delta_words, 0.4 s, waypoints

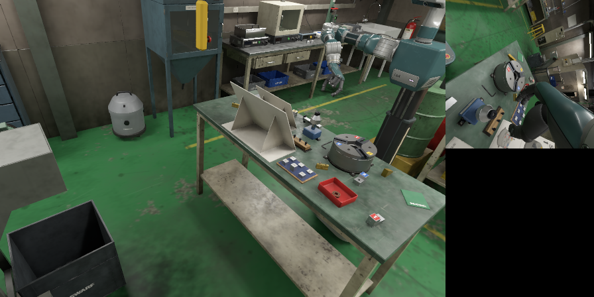R 595 529 1323, -41 89 -22, 58 7 -81, 50, tips 15 15 124, 23 79 126, 7 79 125, -10 40 65, -22 39 57. Base. Camera 1618, 3 58 82, 100 -6 0

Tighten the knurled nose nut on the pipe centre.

R right 3 up 10 away 1 tipnear 1 ccw 3 tipleft 3 open 1t499500500i500500500m500501500r500500501l501500502 B500500500
